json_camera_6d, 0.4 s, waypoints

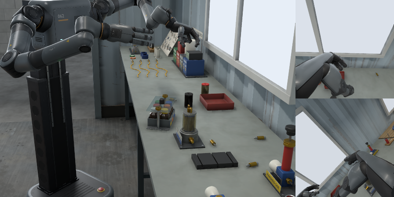R -39 -263 1427, 55 -6 83, 82 25 -52, 96, tips 17 -13 122, 29 106 123, 6 107 125, -18 107 121. L 214 -274 1794, 25 93 -27, -92 14 -38, 60, tips 17 -8 124, 27 -85 125, 6 -85 125, -13 -40 66. Base. Camera 692, 0 -94 -33
{"right": {"position": [-0.039, -0.263, 1.427], "rotation": [0.179, -0.966, -0.186, 0.817, 0.252, -0.518], "gripper": 0.096, "thumb": [0.017, -0.013, 0.122], "index": [0.029, 0.106, 0.123], "middle": [0.006, 0.107, 0.125], "ring": [-0.018, 0.107, 0.121]}, "left": {"position": [0.214, -0.274, 1.794], "rotation": [0.311, -0.343, -0.886, -0.916, 0.140, -0.376], "gripper": 0.060, "thumb": [0.017, -0.008, 0.124], "index": [0.027, -0.085, 0.125], "middle": [0.006, -0.085, 0.125], "ring": [-0.013, -0.040, 0.066]}, "base": [0.000, 0.000, 0.000]}

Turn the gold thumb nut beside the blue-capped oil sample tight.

{"done": true}
